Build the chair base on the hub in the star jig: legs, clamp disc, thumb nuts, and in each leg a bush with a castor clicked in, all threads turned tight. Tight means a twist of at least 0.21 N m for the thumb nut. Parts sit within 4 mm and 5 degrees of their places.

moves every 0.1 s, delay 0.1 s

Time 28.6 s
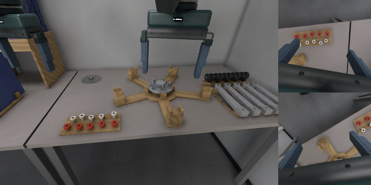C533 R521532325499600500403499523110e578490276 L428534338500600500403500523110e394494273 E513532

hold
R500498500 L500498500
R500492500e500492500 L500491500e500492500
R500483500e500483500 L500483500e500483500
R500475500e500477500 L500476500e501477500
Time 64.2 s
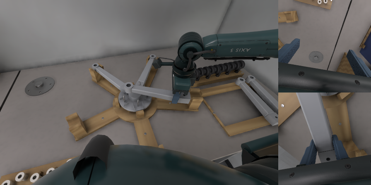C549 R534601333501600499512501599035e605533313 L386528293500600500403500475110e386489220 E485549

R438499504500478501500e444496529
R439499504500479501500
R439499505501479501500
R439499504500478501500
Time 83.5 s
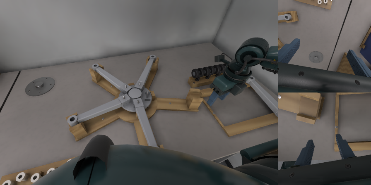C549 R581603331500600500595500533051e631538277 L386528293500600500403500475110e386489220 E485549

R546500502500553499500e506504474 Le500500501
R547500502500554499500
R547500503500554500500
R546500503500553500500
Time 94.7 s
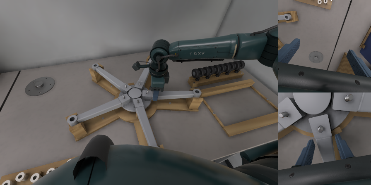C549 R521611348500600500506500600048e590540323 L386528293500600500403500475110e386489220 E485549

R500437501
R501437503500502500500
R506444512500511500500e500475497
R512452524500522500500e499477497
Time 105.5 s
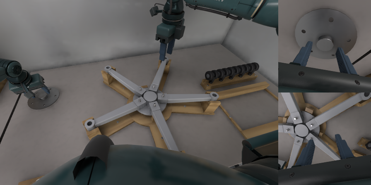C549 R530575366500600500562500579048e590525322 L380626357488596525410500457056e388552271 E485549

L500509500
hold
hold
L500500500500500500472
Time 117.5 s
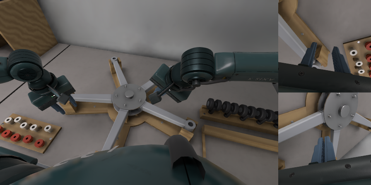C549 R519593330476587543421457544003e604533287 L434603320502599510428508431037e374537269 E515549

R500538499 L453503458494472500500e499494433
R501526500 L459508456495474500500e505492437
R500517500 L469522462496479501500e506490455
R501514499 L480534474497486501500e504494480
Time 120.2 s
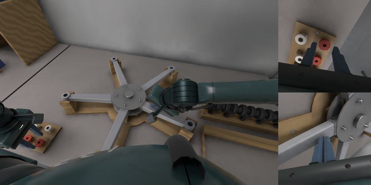C549 R517609331474585546420455540002e602544288 L408620297499600500493500400037e373533240 E515549

L500518501e498505507
L500511501
L500505501500500499480
hold
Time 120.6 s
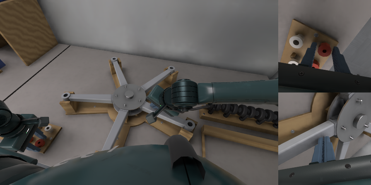C549 R517609330475585546420455540002e602544288 L408627297499600500499500400037e372535243 E515549

hold
hold
hold
hold
L500486501
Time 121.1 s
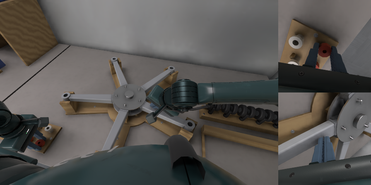C549 R517609330474585546420455540002e602544288 L408628297500600500499500400027e372535243 E515549

L500470502
L500455502
L501447504e505499478
L507453516e500505501
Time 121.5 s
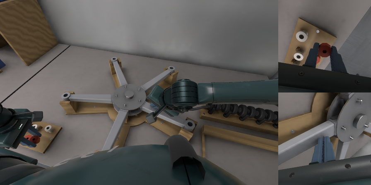C549 R517609331474585546420455540002e602544288 L408616297500600500499500400027e373533237 E515549

L516465530499501500500e495509532
L530482539499502500500e493509558
L543495538
R501516500 L551500535500502500500
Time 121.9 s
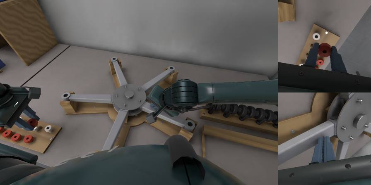C549 R517609330475585546420455540002e602544288 L414601307500600500498500400027e372535246 E515549

L553501533500502500500
L554501531500502500500
L555501531500502500500
L554501531500503500500e531504566
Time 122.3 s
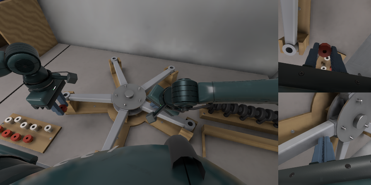C549 R517608331474585546420455540002e602544288 L436600320499600500495500400027e376538277 E515549

L554502532
L554501532500502500500
L554501531500502499500
L550501529501502499500
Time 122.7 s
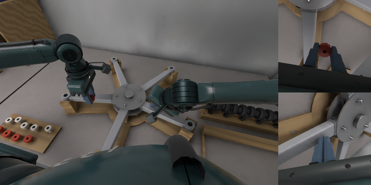C549 R517609331474585546420455540002e602544289 L459601333498600499492499400027e391541304 E515549

L545503526501502499500e541501533
L531508519
L516512511500501500500
L505510505
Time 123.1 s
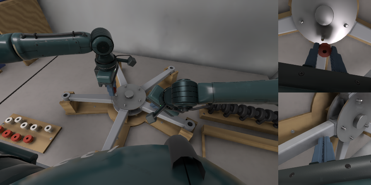C549 R517609330474585546420455540002e602544288 L477602343499600500490500401027e406542317 E515549

hold
hold
L499501501
hold
hold
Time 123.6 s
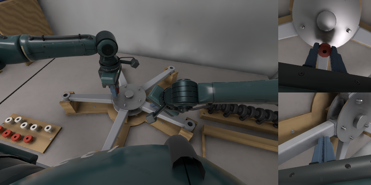C549 R517609331474585546420455540002e602544288 L478604343499600500489500401027e408543318 E515549

hold
L500502502
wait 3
L500501501500500499500
L500502501
L501503502500500498500
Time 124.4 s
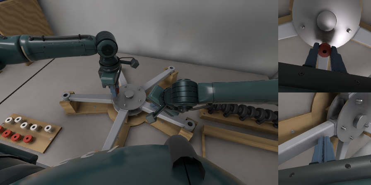C549 R517609331474585546420455540002e602544288 L478604343499600500489500401027e408543318 E515549

L501504502500500499500
L500505502
L499506501
L500507502
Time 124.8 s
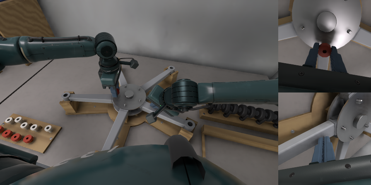C549 R517609331474585546420455540002e602544288 L478605344501600501489501401027e407543318 E515549

L500507502
L500507501
hold
L500501501
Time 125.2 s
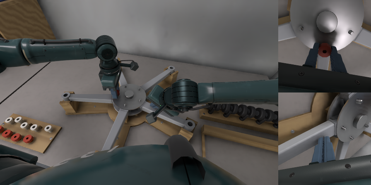C549 R517609331474585546420455540002e602544289 L478607344501600501489501401027e408544318 E515549

hold
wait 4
L500501501500524500500
L500501501500548500500
L500501501500561500500
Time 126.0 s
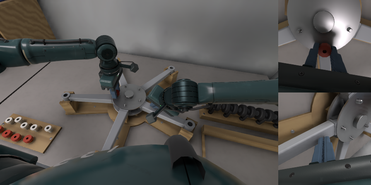C549 R517609330474585546420455540002e602544288 L478607344501600501468501405027e407544318 E515549

L500501501501561500500e501495501
L500501501501561500500
R501515500 L500501501501561500500
L500501501501561500500
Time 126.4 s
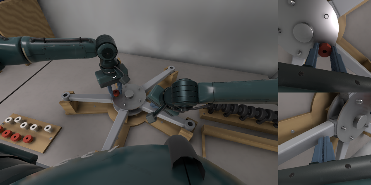C549 R517608330474585546420455540002e602544288 L478607344500600500407500463027e408543318 E515549

L500501502502562500500e500498500
L500501502502562500500
L500501502501561499500e500496500
L500501502501561500500
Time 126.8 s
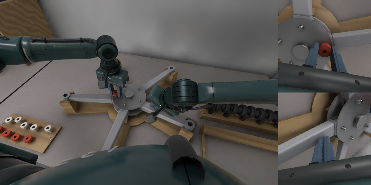C549 R517609330474585546420455540002e602544288 L478607344500600500412500547027e408543318 E515549

L500501502501562500500
L500501502501561499500e500497500
L500501502502560499500
L500501502502561499500
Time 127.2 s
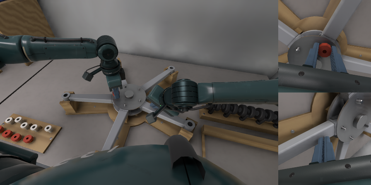C549 R517609331474585546420455540002e602544289 L478607344500600500479500598027e408541319 E515549

L500501502502561500500
L500501502502561500500e500496500
L500501502503562500500
L500501502503562500500
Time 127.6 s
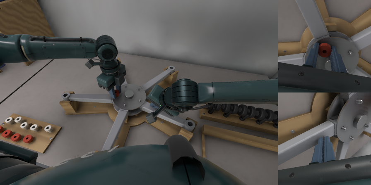C549 R517609330474585546420455540002e602544288 L478608344500600500562500579027e408541318 E515549

L500501502503561500500
L500501502502560500500
L501501502502561500500e500497500
L501501502502561500500
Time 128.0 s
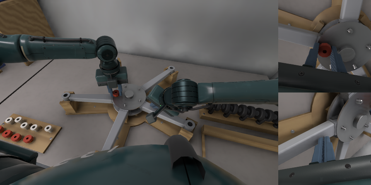C549 R517609330474585546420455540002e602544288 L478608344500600501600500504027e408541318 E515549

L501501502502561500500
L500501502501561500500e500497500
L500501501501554500500
L500501501501513500500
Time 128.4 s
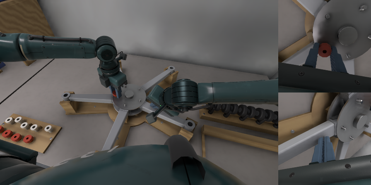C549 R517609330475585546420455540002e602544288 L478608344501600501568500426027e408540318 E515549

L501501501499468500510
L501501502499443500500e501500501
L500502502499437500500
L499501502499436500500
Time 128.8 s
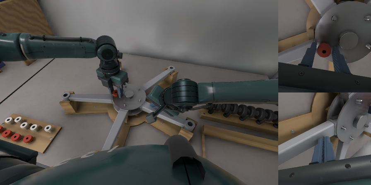C549 R517608331474585546420455540002e602544288 L478607344501600501592500461037e408539319 E515549

L499501501499436500500
L500501501499437500500e500500500
L500502501499438500500
L500501502499438500500
